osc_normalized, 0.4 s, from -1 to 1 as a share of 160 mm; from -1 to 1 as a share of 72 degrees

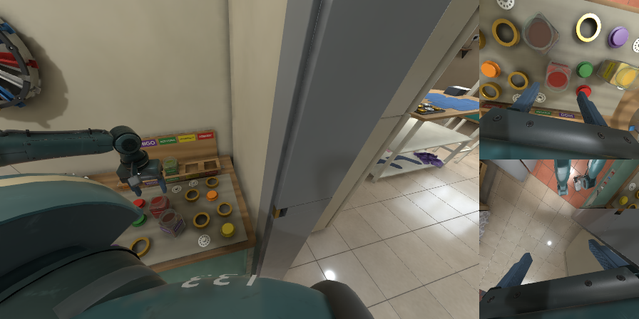R 348 -230 1291, 0 0 -100, 0 100 0, 110. L 271 477 950, -1 2 -100, -63 77 2, 73. Base. Head 29 40. Camera 104 40 1391, 67 37 -64, 48 -88 0

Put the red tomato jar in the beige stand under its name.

[0.000, 0.000, 0.000, 0.000, 0.000, 0.000, -1.00, -0.011, -0.055, -0.028, 0.000, 0.000, 0.000, -0.32, 0.000, 0.000, 0.000, 0.000, 0.000]
